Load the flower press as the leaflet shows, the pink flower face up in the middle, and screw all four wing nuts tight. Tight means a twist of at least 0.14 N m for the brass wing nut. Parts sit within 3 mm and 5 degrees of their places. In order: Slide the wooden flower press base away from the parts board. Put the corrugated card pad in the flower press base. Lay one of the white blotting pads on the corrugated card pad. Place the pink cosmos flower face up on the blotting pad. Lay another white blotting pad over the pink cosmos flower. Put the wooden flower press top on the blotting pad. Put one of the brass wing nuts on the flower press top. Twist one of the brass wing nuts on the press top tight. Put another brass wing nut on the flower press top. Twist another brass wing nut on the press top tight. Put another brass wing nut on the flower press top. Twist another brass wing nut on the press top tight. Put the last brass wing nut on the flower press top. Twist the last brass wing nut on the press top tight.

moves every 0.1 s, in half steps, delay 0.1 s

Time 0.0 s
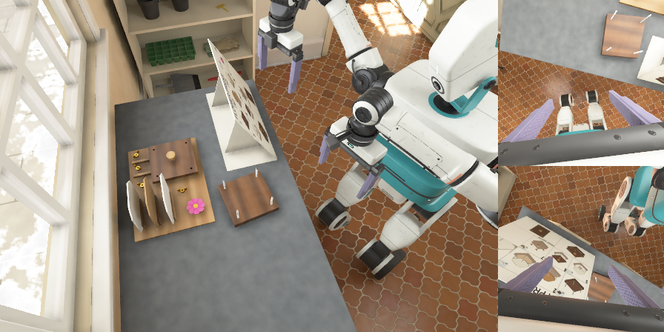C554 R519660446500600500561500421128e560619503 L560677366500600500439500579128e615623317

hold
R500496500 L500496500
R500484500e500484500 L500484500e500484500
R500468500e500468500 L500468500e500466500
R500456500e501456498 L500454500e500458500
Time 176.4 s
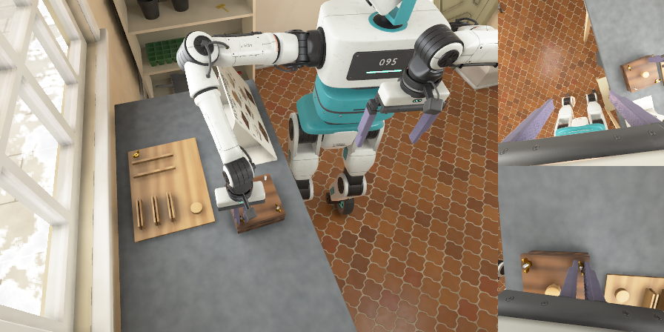C554 R491720355500600500400500491013e467613414 L583651376500600500400500492128e655596395

R499504502500618500500e510486494
R499504502500616500500
R501504502500616500500
R501504502500618500500
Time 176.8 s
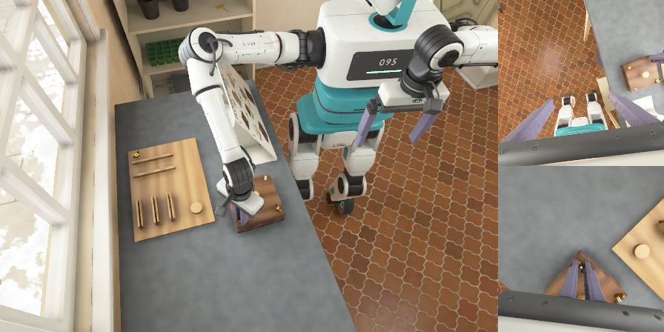C554 R491720355500600500430500572013e470610413 L583651376500600500400500492128e655596395

R501504502500618500500
R501504502500616500500e520480489
R501504502500616500500
R502504501501618498500
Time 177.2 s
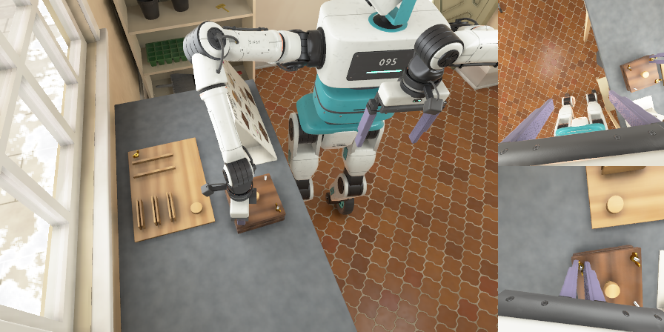C554 R491720355500600500511500599013e474605410 L583651376500600500400500492128e655596395

R502504501501618498500
R500504500500608500500
R500504500500568500500
R500502500500524500500
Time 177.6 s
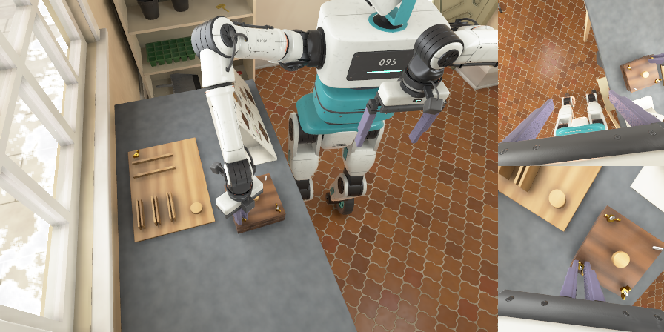C554 R491720355500600500583500556013e481599406 L583651376500600500400500492128e655596395

hold
hold
R500502500500500500527
hold
hold
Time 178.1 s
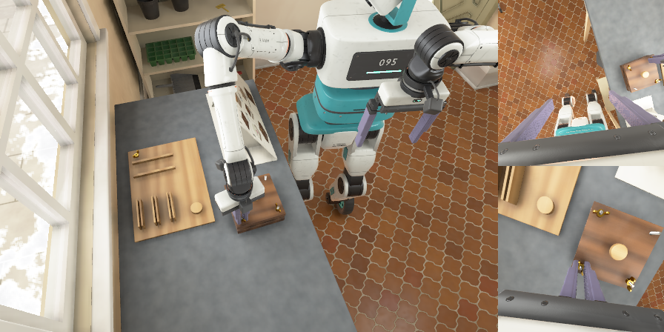C554 R491720355500600500588500547013e482598406 L583651376500600500400500492128e655596396

hold
hold
hold
R500500500500492500500
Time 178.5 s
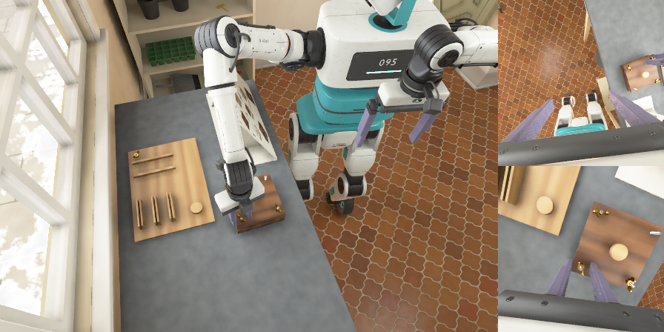C554 R491721355500600500588500547040e482599406 L583651376500600500400500492128e655596396

R500500500500450500500
R500500500500408500500e467524516
R500500500500390500500
R500500500500386500500
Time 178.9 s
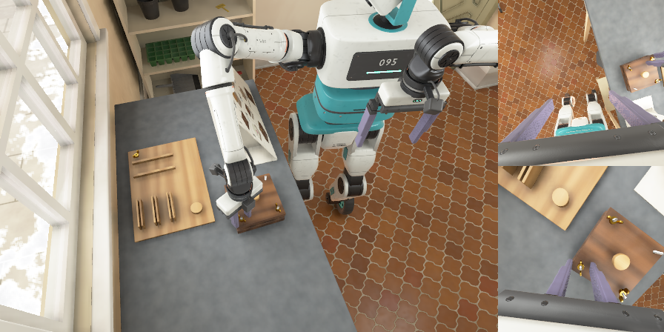C554 R491721355500600500566500575040e478601408 L583651376500600500400500492128e655596395

R501500498500384500500
R501500498500384500500
R500500500500386500500
R500500500500386500500
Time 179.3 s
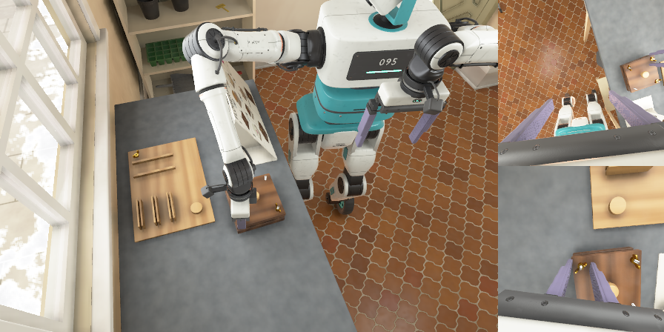C554 R491720355500600500485500599040e473606411 L583651376500600500400500492128e655596395

R500500500500384500500
R500500500500384500500e482524512
R500500500500386500500
R500500500500394500500
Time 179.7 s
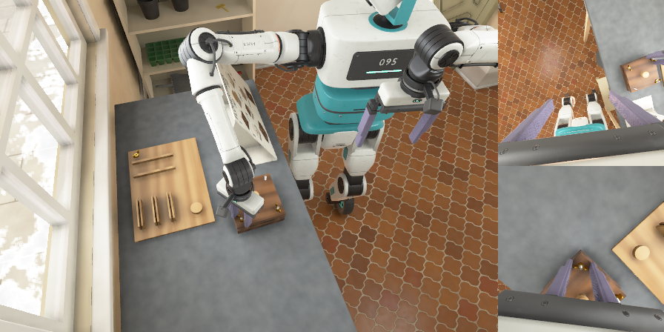C554 R491720355500600500415500552040e469611413 L583651376500600500400500492128e655596395

R500500500500434500500
R502502501500476500460
hold
R500500500
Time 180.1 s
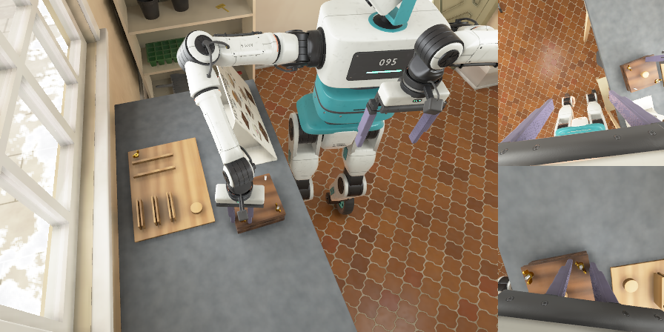C554 R491721355500600500400500503040e467613414 L583651376500600500400500492128e655596395

hold
hold
hold
hold
hold
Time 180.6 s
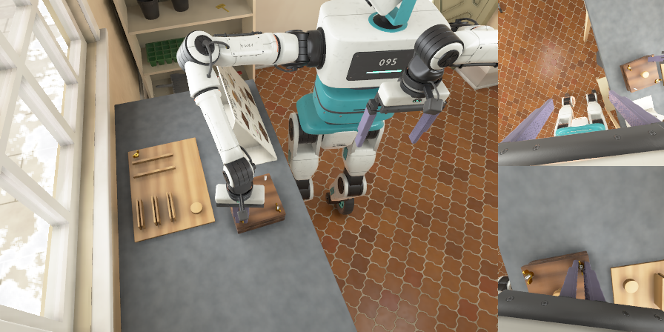C554 R491721355500600500400500503013e467613414 L583651376500600500400500492128e655596395

hold
hold
R499500502
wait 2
R499500502500542500500
R499500502500584500500
R499500502500600500500e507488496
R499500502500600500500
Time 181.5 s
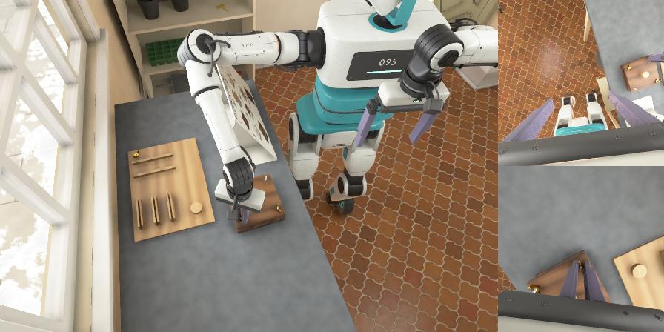C554 R492721355500600500409500542013e468612414 L583651376500600500400500492128e655596395

R499500502500600500500
R498500501500600500500
R497502503500600500500
R497502503502600501500
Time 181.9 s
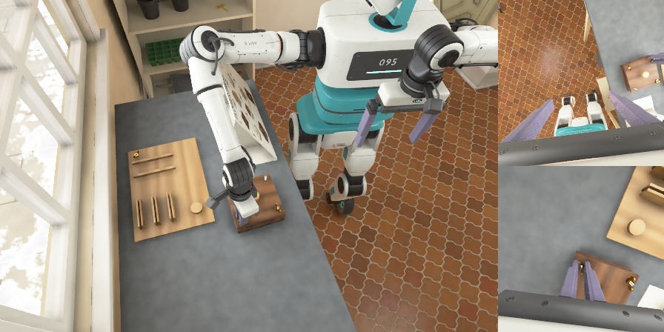C554 R492721355500600499462501592013e471609412 L583651376500600500400500492128e655596395

R497502503502600501500e515484491
R497502503502598501500
R497502503502580501500
R499500504502556501500
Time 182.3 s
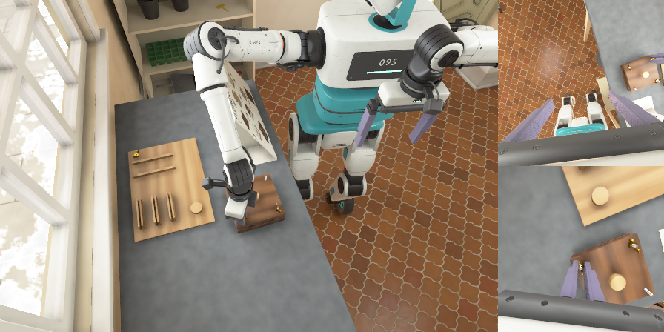C554 R492721355500600500532500595013e474605410 L583651376500600500400500492128e655596395

R499500504500530500500
R499500504500512500500
hold
hold
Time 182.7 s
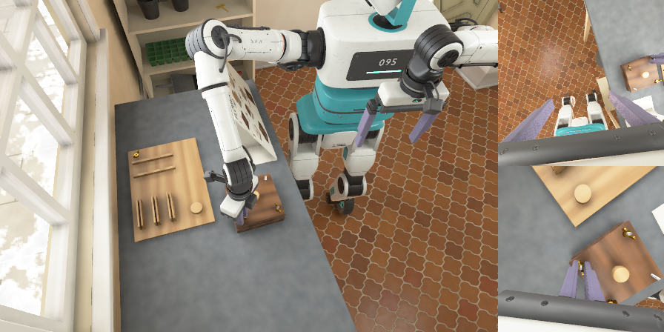C554 R491721355500600499548501588013e476603409 L583651376500600500400500492128e655596395

R500500500502504501523
hold
hold
R500500500500502500500
R500500500
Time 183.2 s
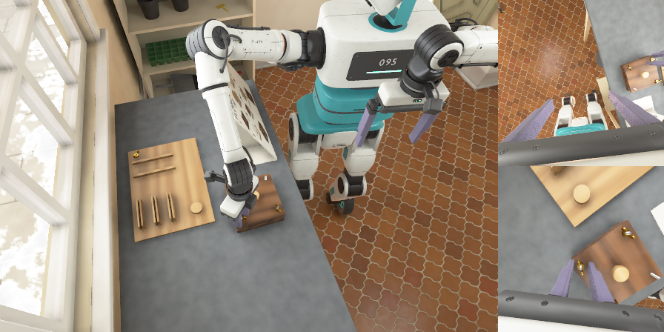C554 R491721355500600500549500587036e476603409 L583651376500600500400500492128e655596395

hold
hold
R497466503500498500500
R487436509500494500500
R462446527500482500500
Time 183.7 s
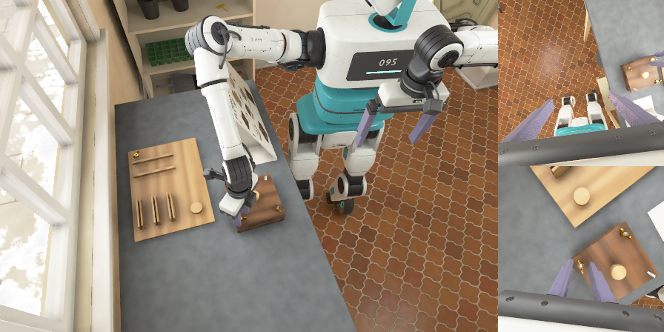C554 R491716356500600500548500588036e476602411 L583651376500600500400500492128e655596395

R432476548500468500497
R409500563502456501500
R401510571502450501500
R398514573501450502500
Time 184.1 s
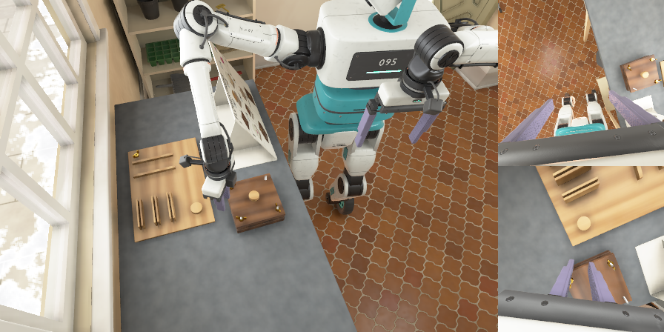C554 R475711367501600499524500597033e466602427 L583651376500600500400500492128e655596395

R398514575501448502500
R396512574501448502500
R394512574501450502500
R393512575501450502497
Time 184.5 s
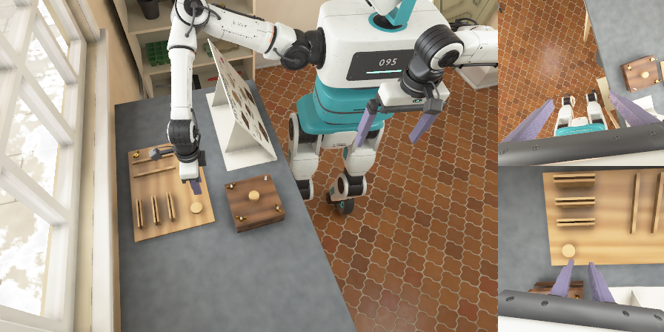C554 R453714382501600499485501599033e461606444 L583651376500600500400500492128e655596395

R395512576501448502500
R396512574501448502500
R396512572501450502500
R398512573502450501500
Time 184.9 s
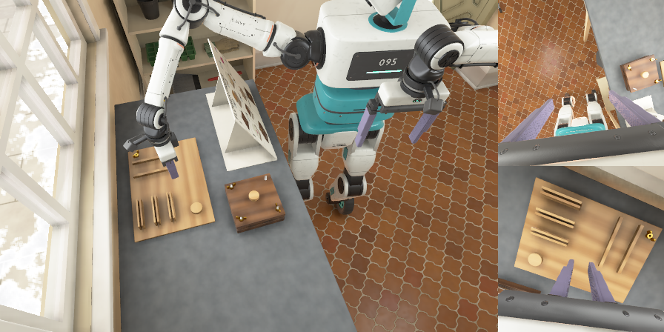C554 R430717398500600499449501586030e460607453 L583651376500600500400500492128e655596395

R398512573502448501500
R398512573499448502500
R398512573499448502500
R396512574501448502500
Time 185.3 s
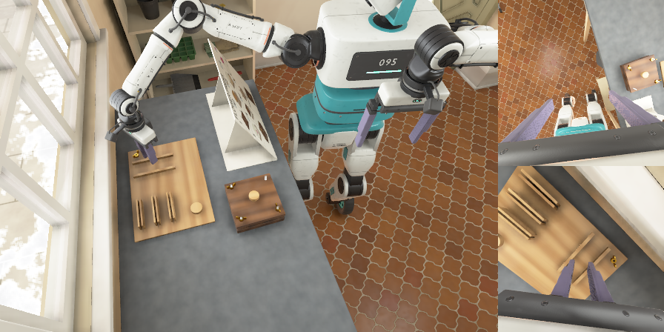C554 R408719415501600499421501561030e457614458 L583651376500600500400500492128e655596395

R404512568501452502500
R442506541501470502500
R480500513501488502500
hold
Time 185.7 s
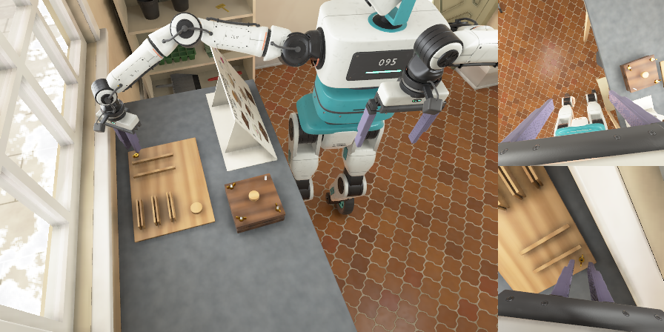C554 R392721426500600500407501537030e455624456 L583651376500600500400500492128e655596395

hold
R499522498500500500496
R499540498500498500500
R499540498
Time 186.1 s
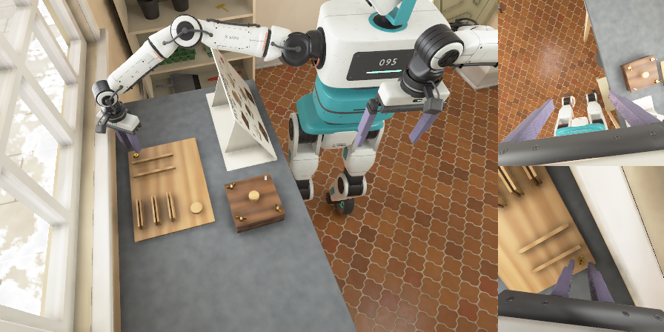C554 R392724426500600500407500536028e454625455 L583651376500600500400500492128e655596395

R500528500
R500524500
R500522500
R498514499
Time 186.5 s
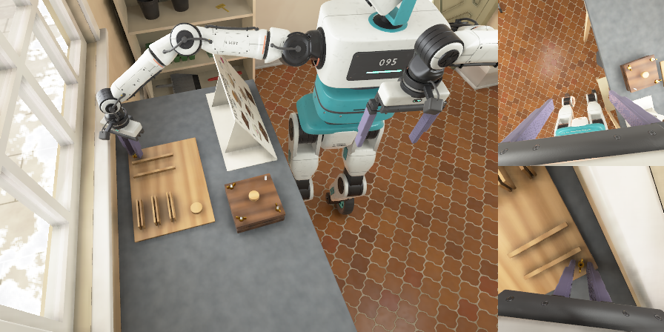C554 R392731425500600500406500535026e454629452 L583651376500600500400500492128e655596395

hold
hold
R500500500500500500474
R500500500
hold
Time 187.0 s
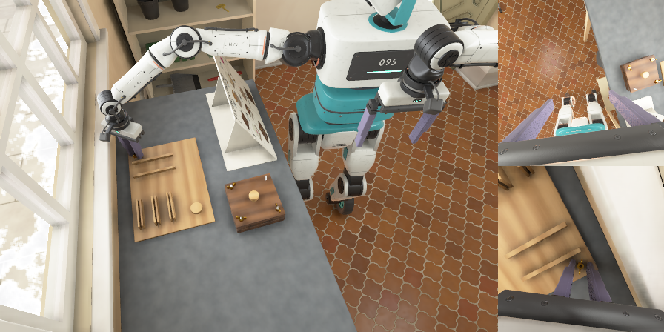C554 R392732426500600500406500535026e454630452 L583651376500600500400500492128e655596395

hold
hold
hold
R502462499500498500500
R510426494500490500500
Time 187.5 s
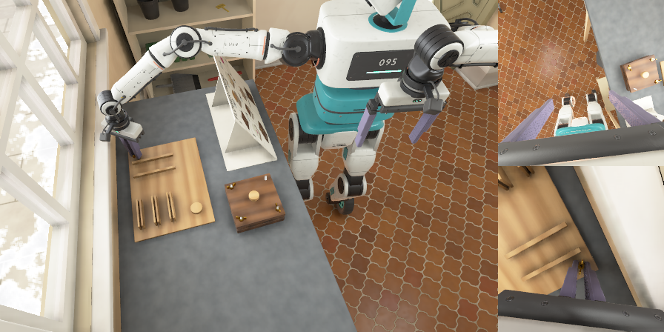C554 R392731425500600500406500535014e454630452 L583651376500600500400500492128e655596395

R530420479500468500500
R555434456501444498500
R575446441501424498500
R588452432501410498500e515464531
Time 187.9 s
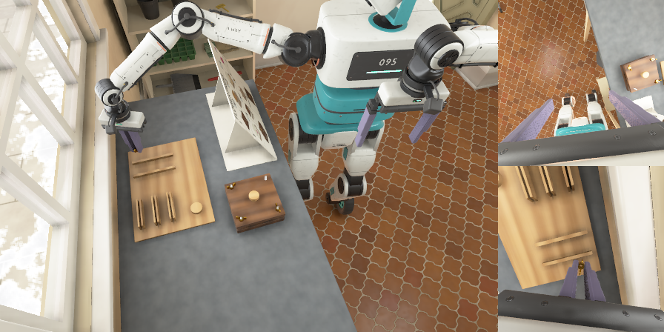C554 R400715419499600500400499505014e456619458 L583651376500600500400500492128e655596395

R596456434501402498500
R599460437501398498500
R606468443499396498500
R610474450501396496500
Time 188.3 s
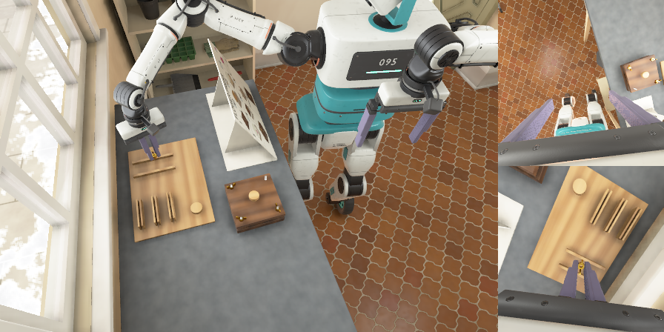C554 R421706405498600500424499435014e459611464 L583651376500600500400500492128e655596395

R613480457501394496500
R615484462501392498500
R616488466501392498500
R618490469501392498500
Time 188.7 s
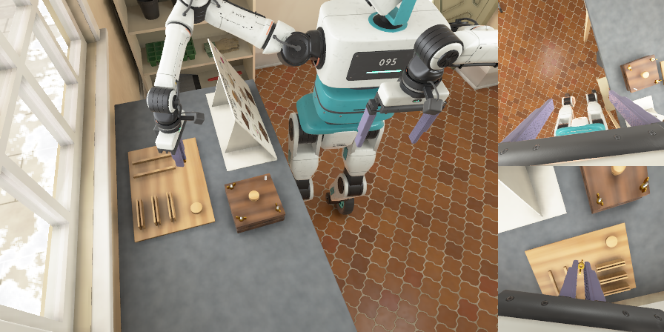C554 R446701396499600500496500400014e460609466 L583651376500600500400500492128e655596395

R619494473501392498500e488528484
R620498478501392498500
R620504484501392498500
R622512493502394499500
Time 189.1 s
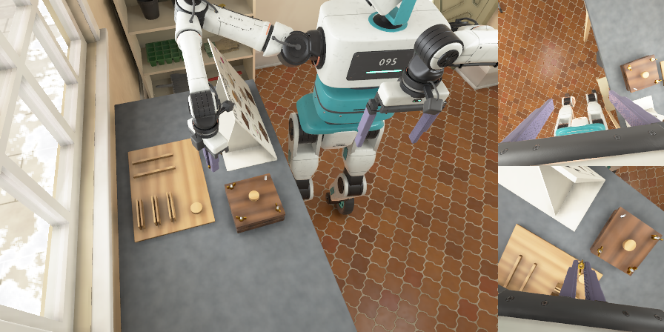C554 R472700390499600500571500429014e458614463 L583651376500600500400500492128e655596395

R621518503502396499500
R622524509501398498500
R617528512501404498500
R604532513501414498500
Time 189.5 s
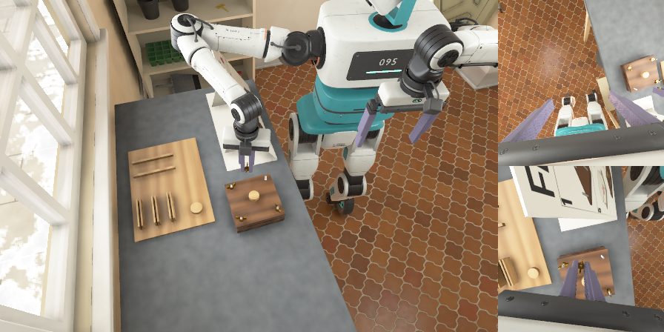C554 R499704391499600500600501501014e454624452 L583651376500600500400500492128e655596395

R568538509501444498500
R532540504501474498500
R510526503
hold
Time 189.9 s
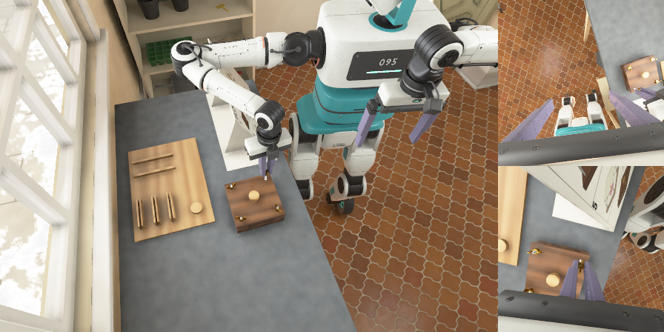C554 R511712393500600500593500537014e454638441 L583651376500600500400500492128e655596395

R500502500500500500500
hold
hold
R501504498
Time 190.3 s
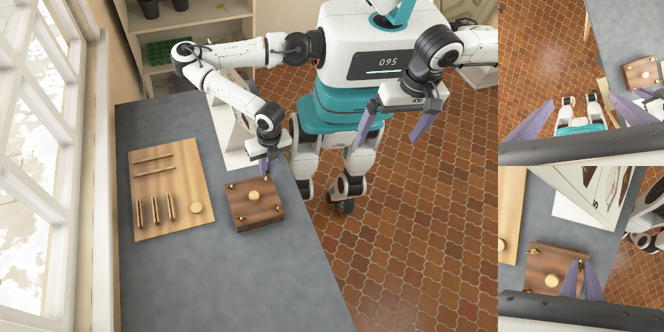C554 R511713393500600500593500537014e454638441 L583651376500600500400500492128e655596395

R501510498
R501512498
R501512498
R500514500
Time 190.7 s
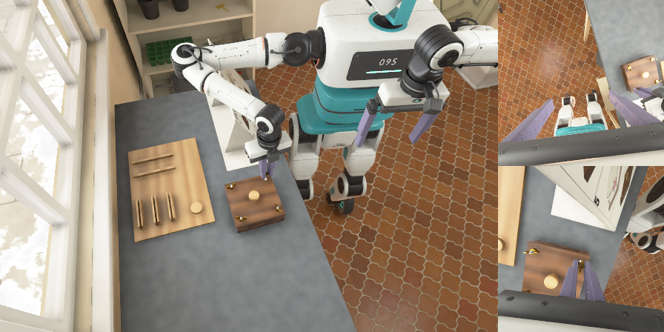C554 R512715392500600500593500537014e454639440 L583651376500600500400500492128e655596395

R500514500
hold
R500502500
hold
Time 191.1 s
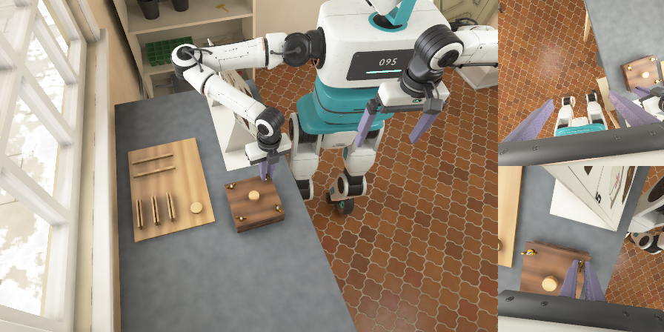C554 R512717392500600500593500537014e454640440 L583651376500600500400500492128e655596395

hold
R500510500
R500518500
R500516500
R500508500500508500500
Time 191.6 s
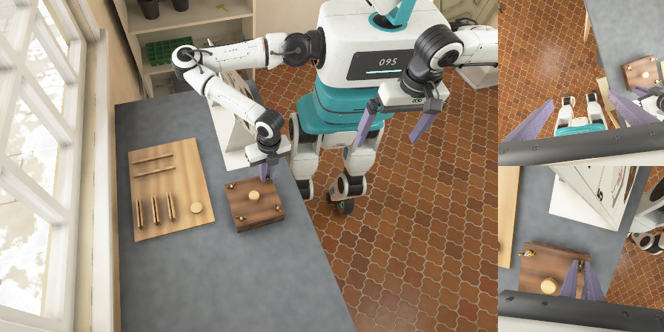C554 R511719392500600500593500537014e454640439 L583651376500600500400500492128e655596395

R500506500501546498500
R500506500501588498500
R498506499500608500500
R498506499500612500500
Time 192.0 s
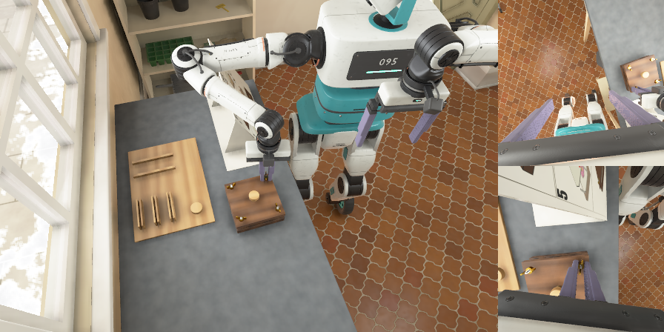C554 R511719392500600500600500493014e454640440 L583651376500600500400500492128e655596395

R498506499500614500500
R498506501500614500500
R498506501500612500500
R499506502500612500500
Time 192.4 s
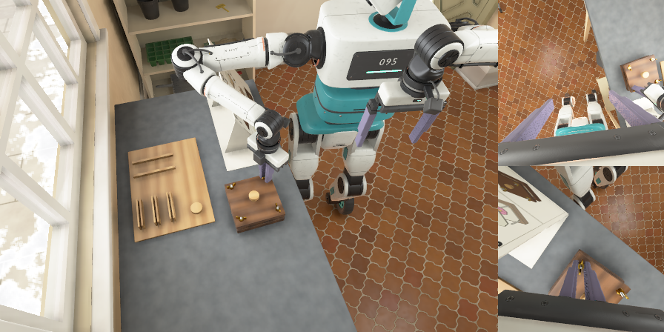C554 R511719392500600500561500421014e454640440 L583651376500600500400500492128e655596395

R499506502500612500500
R499506502500612500500
R499506502500614500500
R499506502500614500500
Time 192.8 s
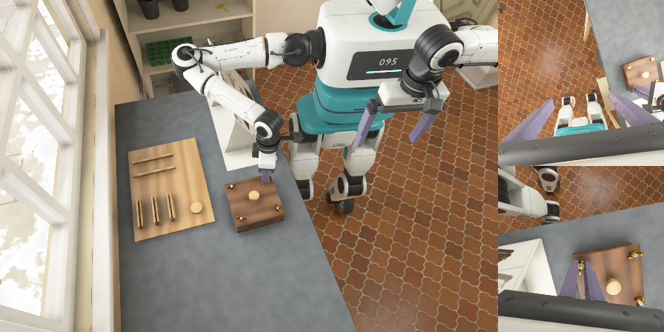C554 R511719392500600500482500402014e454640440 L583651376500600500400500492128e655596395

R499506502500612500500
R501506502500612500500
R501506502500612500500
R501506502500612500500
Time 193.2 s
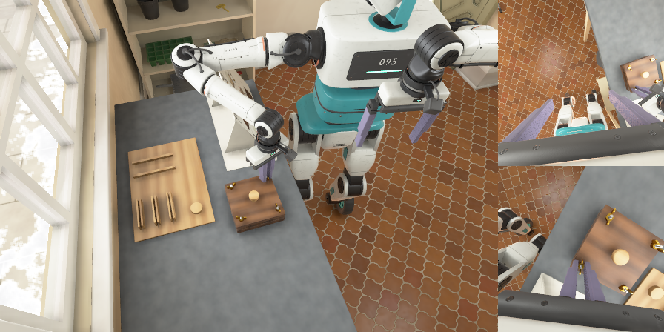C554 R511719393500600500415500448014e454640440 L583651376500600500400500492128e655596395

R501506502500612500500
R501506502500612500500
R502506501501614498500
R502506501501614498500
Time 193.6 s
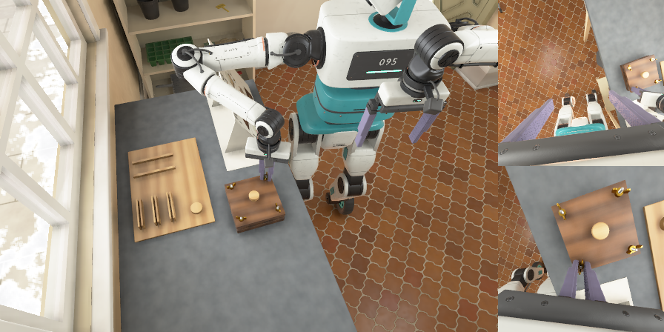C554 R511719393500600499404500528014e454640440 L583651376500600500400500492128e655596395

R502506501502612501500
R502506501502612501500
R502506501501612498500
R502506501501612498500
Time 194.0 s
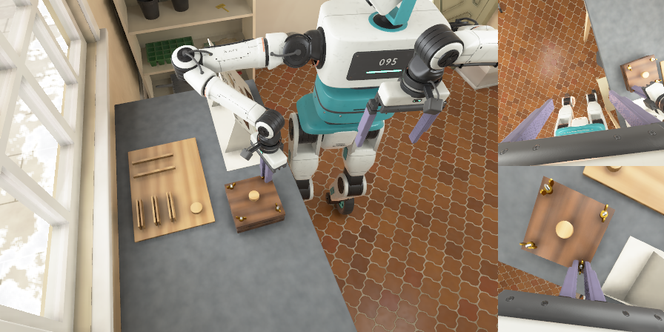C554 R512720393500600500458500591014e454641439 L583651376500600500400500492128e655596395

R502506501500612500500
R500506500500606500500
R500506500501566498500
R502506501501524498500
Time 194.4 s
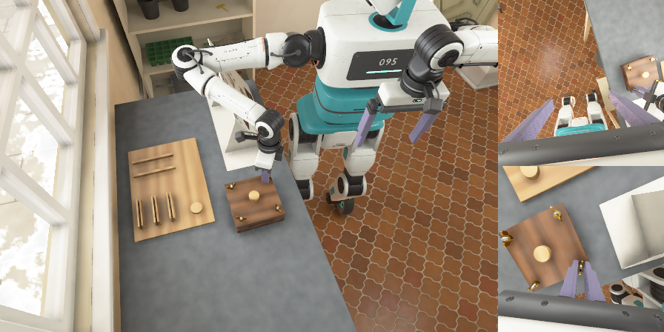C554 R512720392500600500533500594014e454640440 L583651376500600500400500492128e655596395

hold
hold
R502506501502500501526
hold
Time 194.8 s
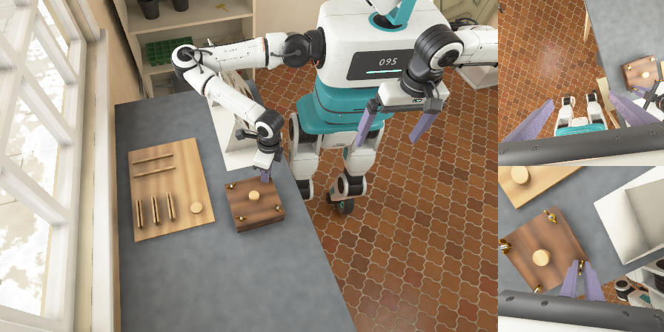C554 R512720392500600500537500593014e454640440 L583651376500600500400500492128e655596395

hold
R500506500
hold
hold
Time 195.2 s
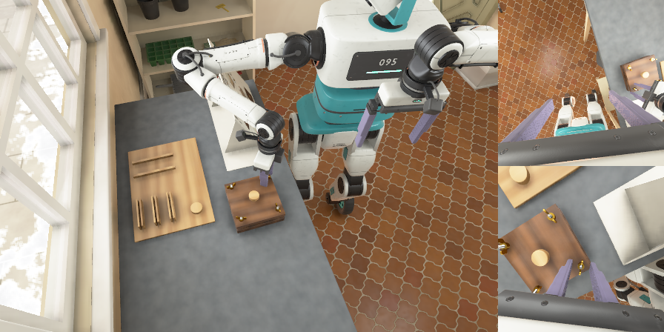C554 R512720392500600500537500593040e454642439 L583651376500600500400500492128e655596395

R500500500500492500500
R498496499500452500500
R498494501500408500500
R498496501500386500500
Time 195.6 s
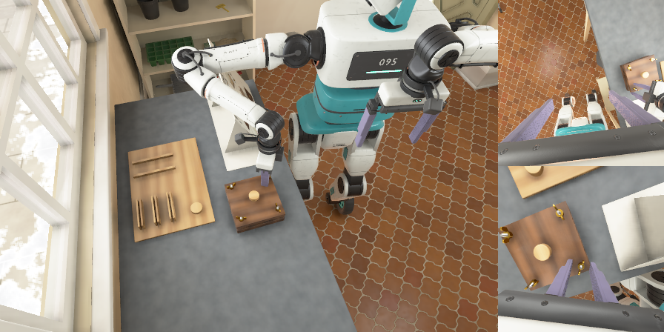C554 R511720392500600500513500599040e454641439 L583651376500600500400500492128e655596395

R500498500500382500500
R500500500500382500500
R500500500501384498500
R500500500501384498500
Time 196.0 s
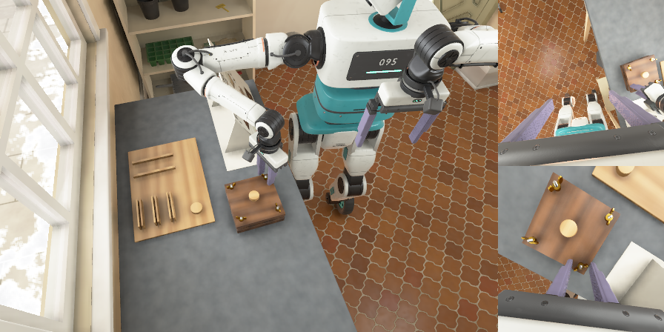C554 R511720393500600500431500572040e454641440 L583651376500600500400500492128e655596395

R500500500500382500500
R500500500500382500500
R500500500500384500500
R500500500500384500500
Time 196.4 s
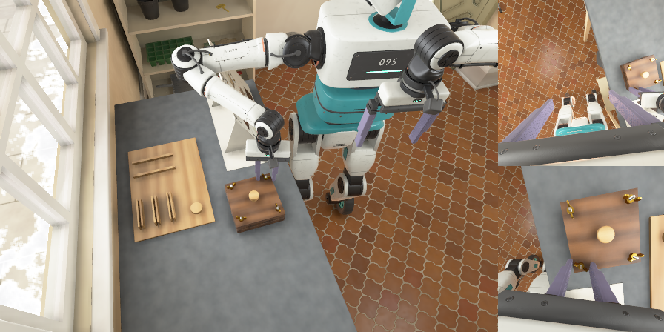C554 R511720393500600500400500492040e454640440 L583651376500600500400500492128e655596395

R500500500500382500500
R501500498500382500500
R501500498501384498500
R500500500501384498500
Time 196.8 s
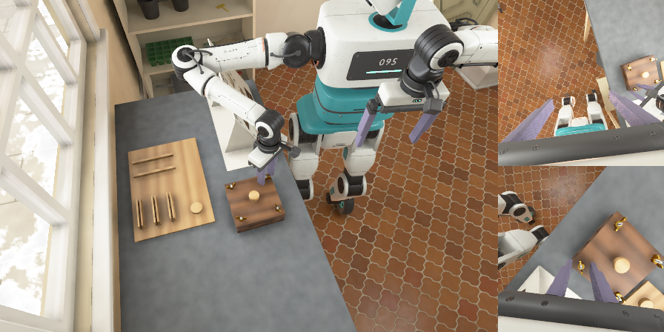C554 R511720392500600500443500418040e454640440 L583651376500600500400500492128e655596395

R500500500500384500500
R500500500500382500500
R500500500500382500500
R500500500500384500500
